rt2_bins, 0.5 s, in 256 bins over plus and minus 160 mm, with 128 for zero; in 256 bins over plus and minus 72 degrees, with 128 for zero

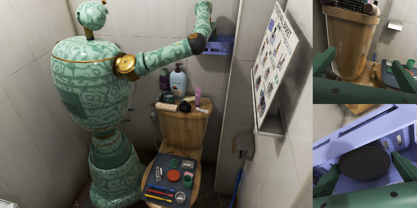R 568 -400 736, 34 1 -94, -7 100 -1, 96. L 256 13 237, 46 -89 0, -89 -46 -1, 106. Base. Camera -608 -885 1228, 64 49 -60, 56 -83 -7

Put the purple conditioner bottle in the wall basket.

0 105 139 178 117 131 144 33 128 128 128 128 128 128 10 128 128 128
